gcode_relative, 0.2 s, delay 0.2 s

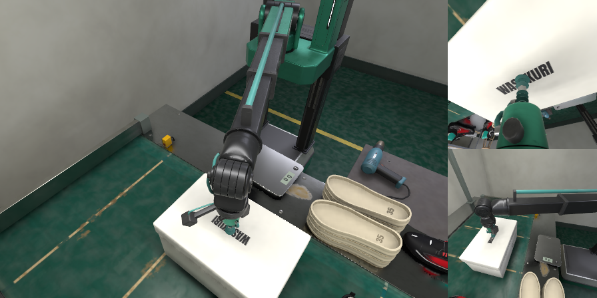R 911 360 945, 0 0 -100, -32 -95 0, 0. Camera 1179 543 1547, -56 -42 -71, -60 80 0

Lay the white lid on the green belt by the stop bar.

G91 G1 X2.3 Y-18.8 Z0.3
